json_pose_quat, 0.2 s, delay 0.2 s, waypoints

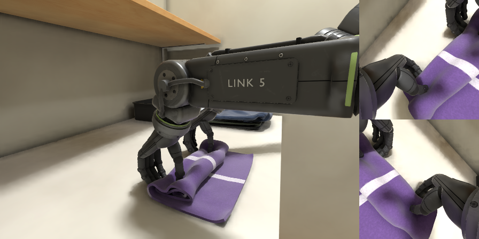R 567 25 21, -22 6 -97, 97 15 -21, 30, tips 12 15 105, 17 57 106, 4 59 105, -11 58 102, -23 62 92. L 571 179 18, -22 -4 -97, -96 19 21, 29, tips 13 -16 104, 17 -59 105, 4 -57 105, -10 -59 102, -23 -61 92. Base. Camera 386 482 220, 46 -86 -22, -88 -47 -1
{"right": {"position": [0.567, 0.025, 0.021], "rotation": [0.102, -0.651, -0.751, 0.049], "gripper": 0.030, "thumb": [0.012, 0.015, 0.105], "index": [0.017, 0.057, 0.106], "middle": [0.004, 0.059, 0.105], "ring": [-0.011, 0.058, 0.102], "little": [-0.023, 0.062, 0.092]}, "left": {"position": [0.571, 0.179, 0.018], "rotation": [0.098, 0.635, -0.765, -0.054], "gripper": 0.029, "thumb": [0.013, -0.016, 0.104], "index": [0.017, -0.059, 0.105], "middle": [0.004, -0.057, 0.105], "ring": [-0.010, -0.059, 0.102], "little": [-0.023, -0.061, 0.092]}, "base": [0.000, 0.000, 0.000]}

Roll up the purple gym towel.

{"right": {"position": [0.567, 0.025, 0.018], "rotation": [0.100, -0.652, -0.750, 0.048], "gripper": 0.008, "thumb": [0.013, 0.017, 0.105], "index": [0.017, 0.047, 0.106], "middle": [0.003, 0.051, 0.105], "ring": [-0.011, 0.048, 0.102], "little": [-0.023, 0.054, 0.092]}, "left": {"position": [0.572, 0.179, 0.016], "rotation": [0.098, 0.635, -0.765, -0.053], "gripper": 0.008, "thumb": [0.013, -0.023, 0.105], "index": [0.017, -0.052, 0.105], "middle": [0.004, -0.051, 0.105], "ring": [-0.010, -0.050, 0.102], "little": [-0.023, -0.053, 0.092]}}
